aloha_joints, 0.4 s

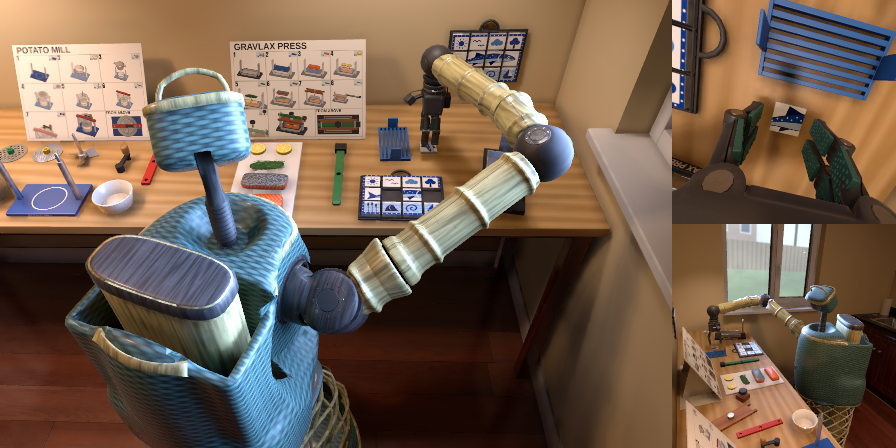R joints 124 42 61 94 -65 -85 -63, 783 -233 66, -1 0 -100, 95 30 -1, 62. Torso joints 427. Base. Camera -516 -502 997, 64 29 -71, 38 -92 -4
[2.167, 0.727, 1.067, 1.634, -1.133, -1.481, -1.103, 0.56, 0.427, 0.000, 0.000, 0.000]

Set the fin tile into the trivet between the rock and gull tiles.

[2.155, 0.725, 1.064, 1.632, -1.145, -1.464, -1.147, 0.56, 0.427, 0.000, 0.000, 0.000]
